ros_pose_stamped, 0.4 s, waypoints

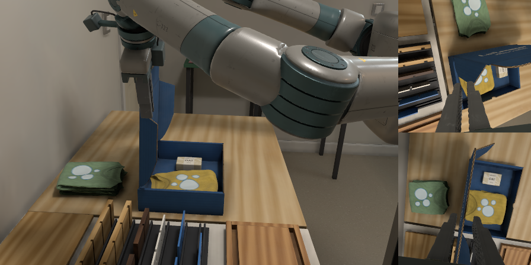R 710 -9 357, 3 0 -100, -100 -1 -3, 28. L 684 210 294, 0 -39 -92, -1 -92 39, 10. Base. Camera 540 981 557, 4 -93 -37, -100 -5 3
right_pose: {position: {x: 0.7104, y: -0.0087, z: 0.3570}, orientation: {x: -0.710, y: 0.704, z: -0.011, w: 0.011}}
right_gripper: {position: 0.0284}
left_pose: {position: {x: 0.6838, y: 0.2101, z: 0.2944}, orientation: {x: 0.980, y: -0.004, z: 0.000, w: 0.197}}
left_gripper: {position: 0.0099}
base: {forward: 0.0000, left: 0.0000, turn_left: 0.000}

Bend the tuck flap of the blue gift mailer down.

right_pose: {position: {x: 0.7118, y: -0.0091, z: 0.3170}, orientation: {x: -0.710, y: 0.704, z: -0.012, w: 0.010}}
right_gripper: {position: 0.0223}
left_pose: {position: {x: 0.6838, y: 0.2101, z: 0.2942}, orientation: {x: 0.980, y: -0.004, z: 0.000, w: 0.197}}
